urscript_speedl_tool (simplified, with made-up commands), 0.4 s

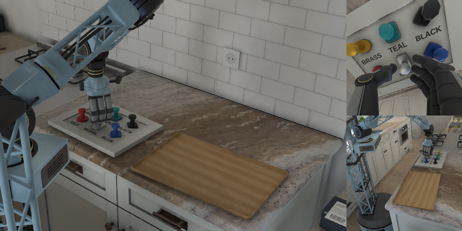R -277 929 1723, 0 100 0, 42 0 -91, 37, tips 0 -31 176, 30 29 178, 0 29 178, -30 28 178. Camera 1913, 1 47 88, 100 -2 0

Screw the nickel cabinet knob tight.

speedl(in_tool([0.000, -0.002, 0.001, 0.00, 0.00, 0.00]), a=5)
rq_move(222)
set_thumb([0.000, 0.026, -0.002])
set_index([0.000, -0.023, 0.000])
set_middle([0.000, -0.028, 0.000])
set_ring([0.000, -0.026, 0.000])
